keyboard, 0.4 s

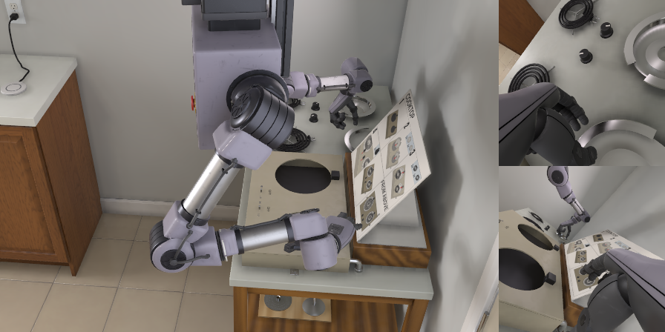R 229 1057 1050, 23 90 36, 34 -42 84, 96, tips 15 -12 123, 26 105 124, 5 106 125, -16 106 122, -40 102 103. L 371 1140 1735, 44 87 -21, 79 -49 -37, 33, tips 15 -23 124, 23 -71 125, 5 -71 125, -11 -40 66, -27 -38 59. Base. Camera 1219, 1 61 79, 100 -1 0

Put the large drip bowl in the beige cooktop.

L> a1 f24
